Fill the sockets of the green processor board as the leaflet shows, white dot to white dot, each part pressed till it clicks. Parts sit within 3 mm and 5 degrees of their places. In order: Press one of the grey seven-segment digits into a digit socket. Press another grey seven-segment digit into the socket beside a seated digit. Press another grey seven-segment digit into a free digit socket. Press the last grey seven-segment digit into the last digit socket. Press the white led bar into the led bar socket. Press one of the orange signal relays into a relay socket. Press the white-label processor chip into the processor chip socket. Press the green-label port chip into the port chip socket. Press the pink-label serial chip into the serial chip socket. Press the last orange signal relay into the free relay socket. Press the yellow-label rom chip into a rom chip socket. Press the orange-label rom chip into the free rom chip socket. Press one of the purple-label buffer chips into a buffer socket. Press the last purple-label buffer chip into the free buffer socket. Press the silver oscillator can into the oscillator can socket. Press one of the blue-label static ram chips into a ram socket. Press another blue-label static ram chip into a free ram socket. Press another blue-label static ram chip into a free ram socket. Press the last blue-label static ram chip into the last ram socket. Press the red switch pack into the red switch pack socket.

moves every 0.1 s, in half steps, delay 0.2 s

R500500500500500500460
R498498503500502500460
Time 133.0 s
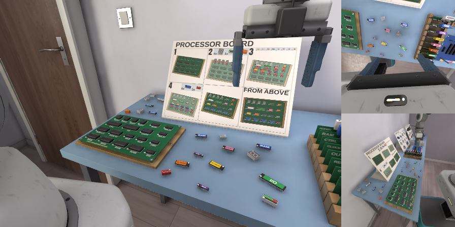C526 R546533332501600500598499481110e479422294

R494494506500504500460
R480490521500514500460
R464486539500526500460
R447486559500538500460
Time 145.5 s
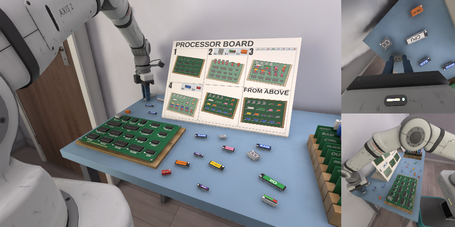C526 R468584454499600501549501413024e460483372

R494468482500508500500
R492456464500518500500
R487458438500532500500
R482470411498544499500
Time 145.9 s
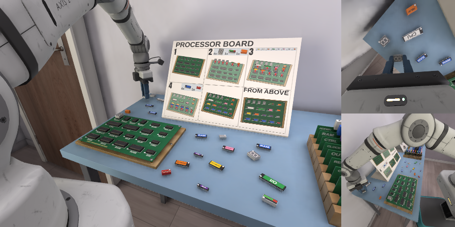C526 R467578451499600501543501410024e459475369

R478484395498552499500
R476494386500556500500
R474500383499558502500
R473500384497558501500
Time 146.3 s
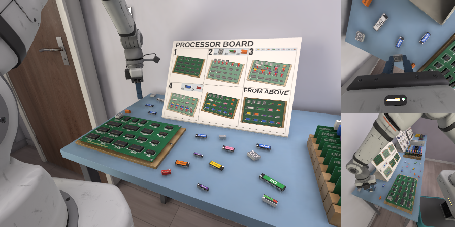C526 R463574429500600502508502400024e457456357

R476502391497554501500
R478506402497548501500
R485510425497538501500
R490512451500524500500
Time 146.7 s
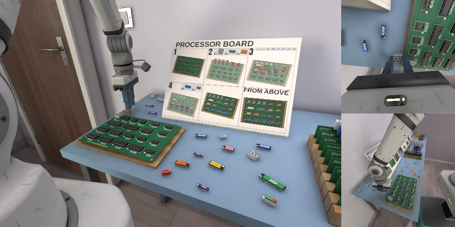C526 R457574406500600501468501405024e454444347

R496510476500512500500
R498506492
hold
R500502500
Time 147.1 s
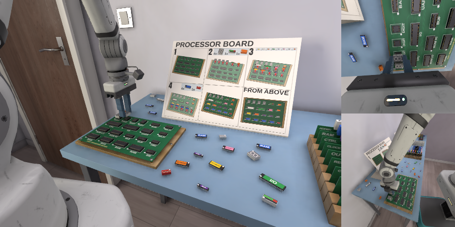C526 R456576399500600501457501410024e453442345

hold
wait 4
R500502500500502500500
R500504500
R500506500
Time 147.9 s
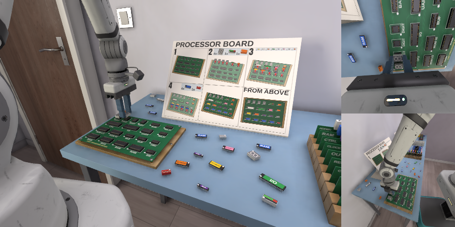C526 R456577399500600501457501410024e453443345

R501506498
R502506497
R504504498
R501504498
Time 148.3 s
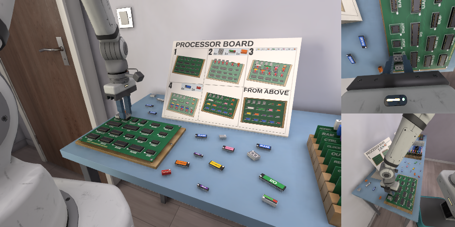C526 R456578399500600501457501410024e453443346

R498504499
hold
hold
R500512500
